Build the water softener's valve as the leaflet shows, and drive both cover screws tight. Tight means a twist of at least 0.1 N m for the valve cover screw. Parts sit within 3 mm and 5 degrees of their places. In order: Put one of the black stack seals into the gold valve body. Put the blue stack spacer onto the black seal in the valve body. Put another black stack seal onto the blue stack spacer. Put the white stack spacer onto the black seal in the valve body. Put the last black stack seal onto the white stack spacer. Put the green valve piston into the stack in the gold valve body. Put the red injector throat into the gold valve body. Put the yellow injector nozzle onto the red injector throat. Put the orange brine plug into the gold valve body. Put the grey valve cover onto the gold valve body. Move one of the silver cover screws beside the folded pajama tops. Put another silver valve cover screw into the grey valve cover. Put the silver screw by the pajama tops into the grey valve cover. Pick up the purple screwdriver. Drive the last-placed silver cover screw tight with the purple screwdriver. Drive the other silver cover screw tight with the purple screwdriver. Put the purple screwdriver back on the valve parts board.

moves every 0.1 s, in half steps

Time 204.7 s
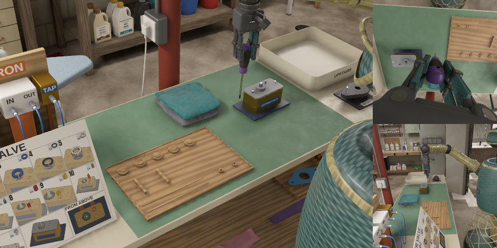C537 R546681588501600498407500463031e664642594

R557506620502454498500
R551512612502454498500
R541520590502454498500
R533526570502454500500
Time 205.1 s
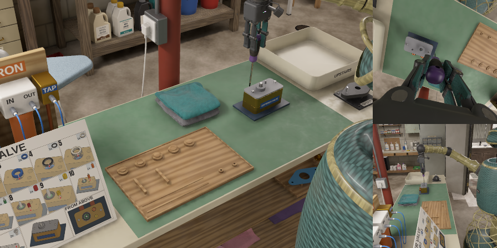C537 R557684613502600499428501430031e672650596

R521530548502456500500
R511528527500460500500
R505522511500466498500
R502514502500476498500
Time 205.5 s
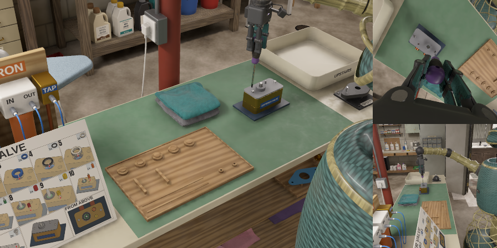C537 R560689618502600500448501415031e675654597

R500504498502488500500
hold
hold
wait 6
R498500498
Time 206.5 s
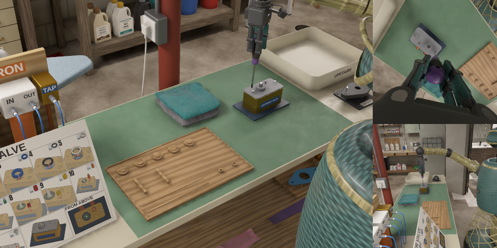C537 R560689618501600501453501412031e675655597

hold
hold
hold
R506504497
R511510495
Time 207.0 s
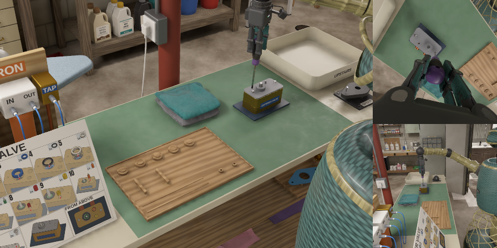C537 R561690618502600501453501412031e676655597

R508512497500498502500
R502510498
R498510498500500500500
R498510498500504500500
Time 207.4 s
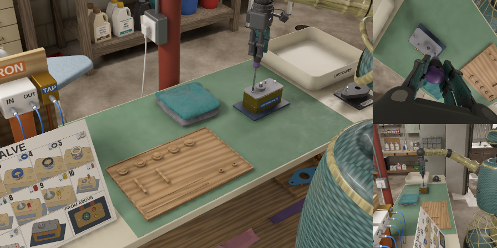C537 R561693618501600501453501412031e677656597

R498508498500514500500
R500508498500530502500
R500510500500560502500e502504500
R498510500500588502500
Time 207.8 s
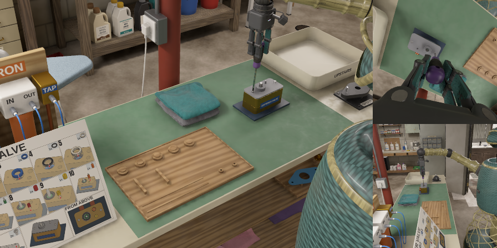C537 R561693617501600501427502432031e678656596

R498510500498602500500
R498510500500606500500
R500510500500606502500
R500510500500606502500
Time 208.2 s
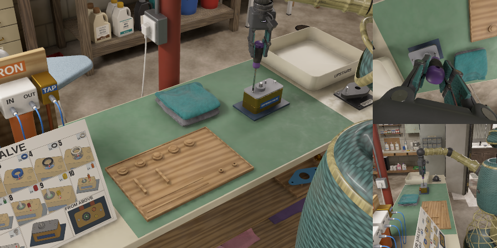C537 R561693617501600500400501501031e678653595

R500510500500606500500e502494498
R498510500500606500500
R498510500500606500500
R500512500500606500500
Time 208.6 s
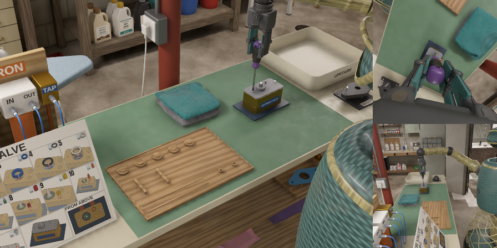C537 R561693617500600499430500571031e678650595

R500512500500606500500
R500514500498606500500
R500514500498606498500
R500514500498606498500e498490496
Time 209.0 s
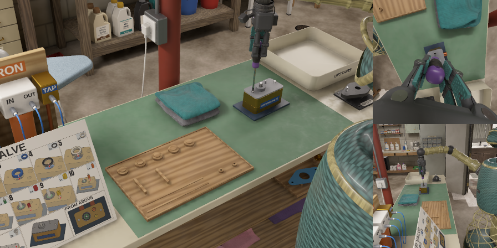C537 R561693618499600500500500600031e679646593

R500514500498604498500e500492496
R500514500498604500500e498490496
R500514498498606500500
R500514498498606498500
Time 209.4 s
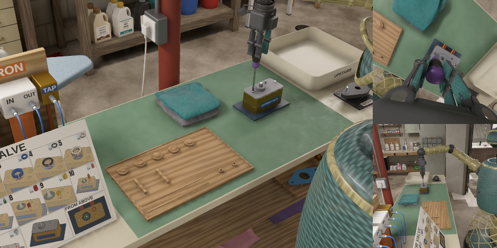C537 R561693618498600501569501572031e679643591

R500514498498606500500
R500514500496606500500
R500514500496606500500
R498514500496606500500e495484493
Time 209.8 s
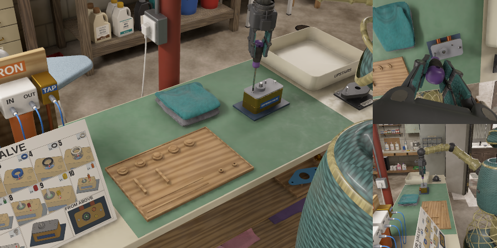C537 R561693618498600502600502503031e679638589

R498514498498606500500e492486495
R498514498498606500500
R500514500498606502500
R498514500498606502500
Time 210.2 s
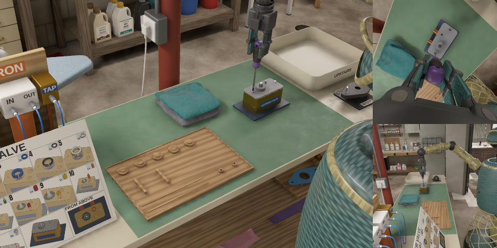C537 R561693618499600502573502432031e678633587

R498514500498606500500
R498514500498608500500
R500514500498586502500
R500514500498544502500e498500500
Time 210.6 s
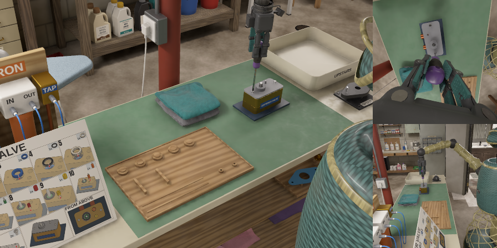C537 R561693618500600503516503401031e676626583

hold
R500514500496502500500
hold
R500510498498498500500
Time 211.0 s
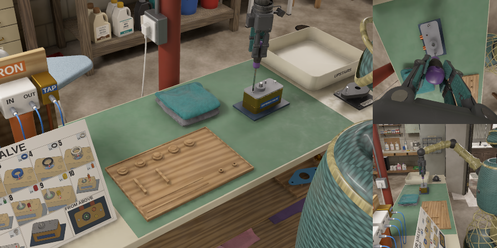C537 R561693617500600503514503401031e676626583

R500500500496494500500
R500494500496470500500
R500492500496432500500
R500494498498404500500
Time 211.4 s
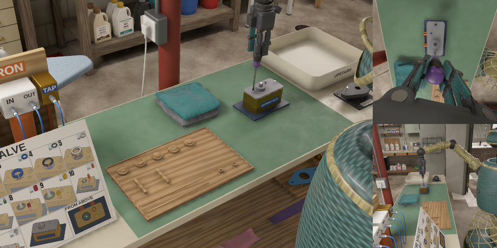C537 R561692618500600501538501408031e677628584

R500498500500396500500
R498496500500394500500e506532517
R498496500500396500500
R500498500500394500500
